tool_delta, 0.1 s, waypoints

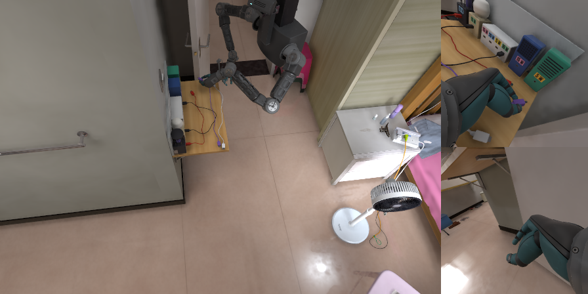R 89 1811 1622, 32 67 -67, -91 0 -42, 14, tips 15 27 124, 15 68 126, 6 43 74, -10 40 66. L -104 1494 1368, -60 56 57, 54 -24 80, 4, tips 16 -32 124, 16 -58 125, 7 -44 67, -10 -42 60. Base. Camera 2357, 1 87 50, 100 -1 0

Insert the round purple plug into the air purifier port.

R500500500499499500501t500499500i499500500m500500500r500500499 L515489512520508473497t501496499i501505498m500500500r500500500 B499500500
